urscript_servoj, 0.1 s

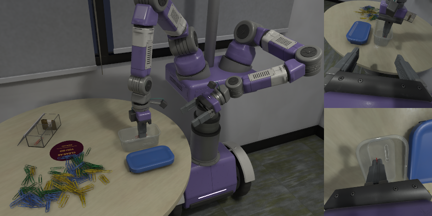R joints 33 28 -25 128 -3 10 41, 229 -438 35, 0 0 -100, 100 -1 0, 1. L joints 14 88 45 126 1 -25 81, 260 -247 95, 0 -91 -42, -100 0 0, 94. Torso joints 200. Camera 1109 -701 690, -80 32 -50, 37 93 0
servoj([0.5717, 0.4834, -0.4280, 2.2294, -0.0605, 0.1795, 0.7081]) # right
rq_move(254) # right
servoj([0.2436, 1.5319, 0.7781, 2.1986, 0.0091, -0.4322, 1.4189]) # left
rq_move(0) # left
set_torso([0.200])

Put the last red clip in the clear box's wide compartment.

servoj([0.5111, 0.3622, -0.4663, 2.2484, -0.1613, 0.2844, 0.7989]) # right
rq_move(255) # right
servoj([0.2447, 1.5333, 0.7773, 2.1987, 0.0076, -0.4327, 1.4183]) # left
